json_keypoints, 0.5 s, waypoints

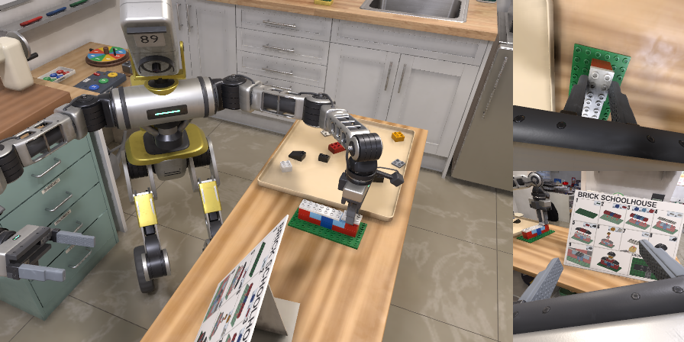R 639 -246 213, 40 91 -7, 87 -36 33, 110. L 562 389 67, 0 0 -100, 71 -70 0, 31. Base. Camera 1235 -91 818, -75 25 -61, 31 95 1
{"right": {"points": [591.5, -355.5, 221.7, 582.7, -222.7, 191.7, 696.3, -269.1, 234.5]}, "left": {"points": [561.8, 388.7, 187.3, 580.0, 371.3, 67.2, 543.6, 406.9, 67.4]}, "base": [0.0, 0.0, 0.000]}

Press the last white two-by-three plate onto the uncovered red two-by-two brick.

{"right": {"points": [591.7, -355.7, 221.7, 582.8, -222.8, 191.7, 696.5, -269.2, 234.5]}, "left": {"points": [560.3, 388.6, 185.3, 567.5, 381.0, 65.4, 553.2, 395.0, 65.3]}, "base": [-0.2, 0.0, 0.000]}
